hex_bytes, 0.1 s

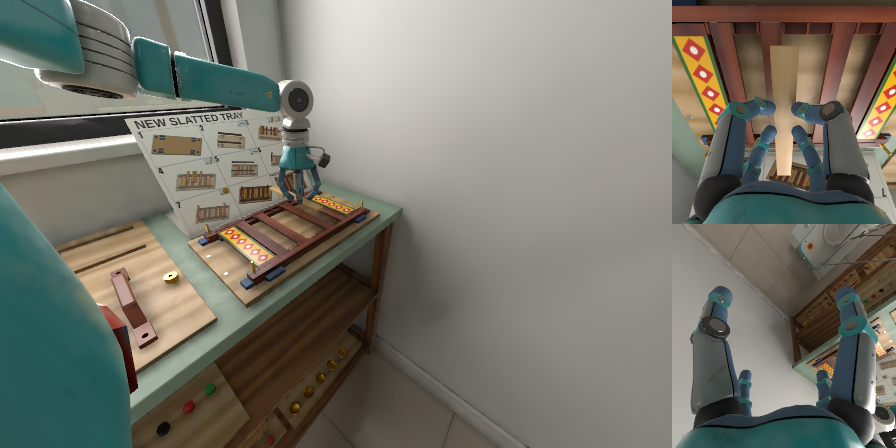R 291 -63 144, 0 100 0, -74 0 67, 126, tips 0 -73 123, 72 0 123, 0 72 123, -72 0 123. L -90 239 519, -1 100 -1, 6 -1 -100, 28, tips 0 20 122, 21 0 123, 0 -22 123, -22 0 123. Base. Head 42 32. Camera 331, 0 53 85, 100 0 0

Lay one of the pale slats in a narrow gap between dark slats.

80080080080080080000080080080080080080080080080080080080083A7F1805800800800E52800800800800800800800800800800800800800800800800800
